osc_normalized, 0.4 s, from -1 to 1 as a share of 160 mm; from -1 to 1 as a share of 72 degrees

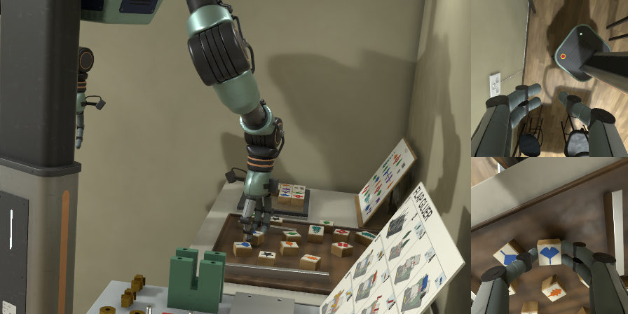R 180 -403 36, 0 0 -100, 99 15 0, 31, tips 0 -24 145, 12 24 146, -12 24 146. L 220 229 119, 0 0 -100, -82 -58 0, 25, tips 0 22 145, 12 -21 146, -12 -21 146. Base. Camera -1197 -1247 560, 81 54 -21, 57 -82 9

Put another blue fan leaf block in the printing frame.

[0.000, 0.000, 0.158, 0.000, 0.000, 0.000, 0.75, 0.000, 0.000, 0.000, 0.000, 0.000, 0.000, 0.000, 0.000, 0.000, 0.000, 0.000, 0.000, 0.000, 0.000, 0.000, 0.59, 0.000, 0.000, 0.000, 0.000, 0.000, 0.000, 0.000, 0.000, 0.000, 0.000, 0.000, 0.000]
